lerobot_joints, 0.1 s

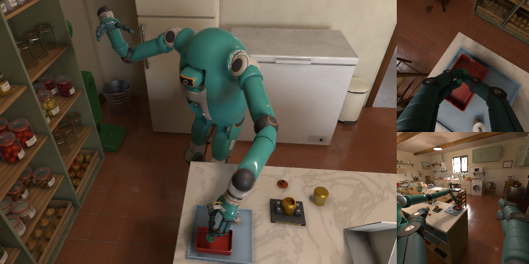R joints 42 55 32 118 -60 76 -104, 383 -231 513, 34 94 -7, 94 -34 1, 126, tips 0 -75 146, 12 74 147, -12 74 147. L joints 48 65 -13 48 -102 74 -130, 572 591 100, 41 -15 -90, -33 -94 0, 0, tips 0 9 146, 12 -7 147, -12 -9 147. Torso joints 470. Base. Camera 1023 1030 1047, -52 -58 -63, -74 68 -2
{"right_j1.pos": 41.6, "right_j2.pos": 55.2, "right_j3.pos": 31.9, "right_j4.pos": 117.7, "right_j5.pos": -60.5, "right_j6.pos": 75.9, "right_j7.pos": -104.4, "right_grip.pos": 100, "right_thumb_x.pos": 0.0, "right_thumb_y.pos": -74.9, "right_thumb_z.pos": 145.6, "right_index_x.pos": 11.5, "right_index_y.pos": 73.6, "right_index_z.pos": 146.7, "right_middle_x.pos": -11.5, "right_middle_y.pos": 73.6, "right_middle_z.pos": 146.7, "left_j1.pos": 48.1, "left_j2.pos": 65.3, "left_j3.pos": -12.8, "left_j4.pos": 47.7, "left_j5.pos": -102.0, "left_j6.pos": 74.1, "left_j7.pos": -130.0, "left_grip.pos": 0, "left_thumb_x.pos": 0.0, "left_thumb_y.pos": 8.8, "left_thumb_z.pos": 145.6, "left_index_x.pos": 11.5, "left_index_y.pos": -7.4, "left_index_z.pos": 147.0, "left_middle_x.pos": -11.5, "left_middle_y.pos": -9.4, "left_middle_z.pos": 147.3, "t1.pos": 469.5, "forward.pos": 0.0, "left.pos": 0.0, "turn_left.pos": 0.0}

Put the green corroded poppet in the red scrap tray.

{"right_j1.pos": 41.6, "right_j2.pos": 55.3, "right_j3.pos": 32.0, "right_j4.pos": 117.7, "right_j5.pos": -60.4, "right_j6.pos": 75.9, "right_j7.pos": -104.4, "right_grip.pos": 100, "right_thumb_x.pos": 0.0, "right_thumb_y.pos": -74.9, "right_thumb_z.pos": 145.6, "right_index_x.pos": 11.5, "right_index_y.pos": 73.6, "right_index_z.pos": 146.8, "right_middle_x.pos": -11.5, "right_middle_y.pos": 73.6, "right_middle_z.pos": 146.8, "left_j1.pos": 47.7, "left_j2.pos": 65.0, "left_j3.pos": -12.9, "left_j4.pos": 48.2, "left_j5.pos": -102.1, "left_j6.pos": 73.7, "left_j7.pos": -129.6, "left_grip.pos": 0, "left_thumb_x.pos": 0.0, "left_thumb_y.pos": 3.7, "left_thumb_z.pos": 143.5, "left_index_x.pos": 11.5, "left_index_y.pos": -4.8, "left_index_z.pos": 146.0, "left_middle_x.pos": -11.5, "left_middle_y.pos": -2.7, "left_middle_z.pos": 144.5, "t1.pos": 469.6, "forward.pos": 0.0, "left.pos": 0.0, "turn_left.pos": 0.0}
